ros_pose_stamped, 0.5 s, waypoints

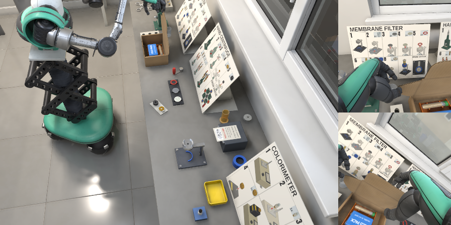R 601 -25 1064, 15 3 -99, 99 -2 15, 63, tips 15 8 124, 24 86 126, 6 86 126, -10 41 66, -21 39 59. L 654 143 962, 12 -56 -82, -98 -20 -1, 11, tips 15 -29 124, 15 -65 126, 6 -44 74, -10 -40 66, -21 -39 60. Base. Camera 462 -1426 1933, 9 61 -78, 99 -16 -1
right_pose: {position: {x: 0.6012, y: -0.0255, z: 1.0641}, orientation: {x: 0.710, y: 0.700, z: 0.066, w: 0.042}}
right_gripper: {position: 0.0632}
right_thumb: {thumb_x: 0.0146, thumb_y: 0.0078, thumb_z: 0.1241}
right_index: {index_x: 0.0237, index_y: 0.0858, index_z: 0.1256}
right_middle: {middle_x: 0.0065, middle_y: 0.0862, middle_z: 0.1257}
right_ring: {ring_x: -0.0097, ring_y: 0.0406, ring_z: 0.0656}
right_little: {little_x: -0.0210, little_y: 0.0392, little_z: 0.0594}
left_pose: {position: {x: 0.6538, y: 0.1428, z: 0.9622}, orientation: {x: 0.739, y: -0.603, z: 0.236, w: 0.187}}
left_gripper: {position: 0.0107}
left_thumb: {thumb_x: 0.0152, thumb_y: -0.0286, thumb_z: 0.1245}
left_index: {index_x: 0.0152, index_y: -0.0651, index_z: 0.1257}
left_middle: {middle_x: 0.0062, middle_y: -0.0436, middle_z: 0.0742}
left_ring: {ring_x: -0.0099, ring_y: -0.0405, ring_z: 0.0656}
left_little: {little_x: -0.0215, little_y: -0.0393, little_z: 0.0596}
base: {forward: 0.0000, left: 0.0000, turn_left: 0.000}

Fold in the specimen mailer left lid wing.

right_pose: {position: {x: 0.6531, y: -0.0265, z: 1.0676}, orientation: {x: 0.706, y: 0.700, z: 0.069, w: 0.075}}
right_gripper: {position: 0.0637}
right_thumb: {thumb_x: 0.0147, thumb_y: 0.0079, thumb_z: 0.1241}
right_index: {index_x: 0.0235, index_y: 0.0863, index_z: 0.1256}
right_middle: {middle_x: 0.0064, middle_y: 0.0864, middle_z: 0.1257}
right_little: {little_x: -0.0216, little_y: 0.0393, little_z: 0.0589}
left_pose: {position: {x: 0.6542, y: 0.1420, z: 0.9618}, orientation: {x: 0.739, y: -0.603, z: 0.235, w: 0.187}}
left_gripper: {position: 0.0097}
left_thumb: {thumb_x: 0.0153, thumb_y: -0.0285, thumb_z: 0.1244}
left_index: {index_x: 0.0150, index_y: -0.0649, index_z: 0.1256}
left_middle: {middle_x: 0.0060, middle_y: -0.0439, middle_z: 0.0736}
left_ring: {ring_x: -0.0099, ring_y: -0.0404, ring_z: 0.0655}
left_little: {little_x: -0.0208, little_y: -0.0394, little_z: 0.0592}
